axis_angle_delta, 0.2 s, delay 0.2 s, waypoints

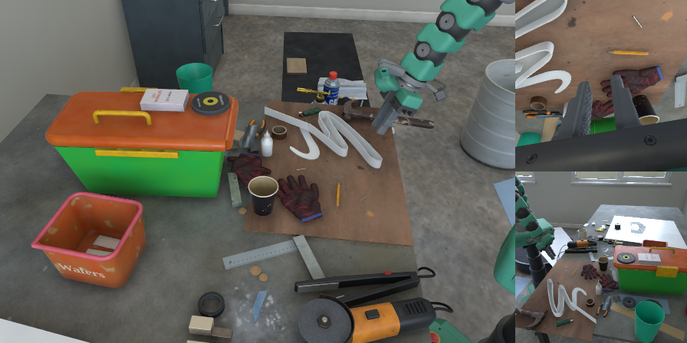R 517 41 977, 19 32 -93, -87 50 -1, 22. Camera 20 814 1600, 59 -46 -67, -61 -79 0

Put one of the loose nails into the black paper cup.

position: -3.3 2.9 -6.2; rotation: 0.00 -0.01 1.00 17.3
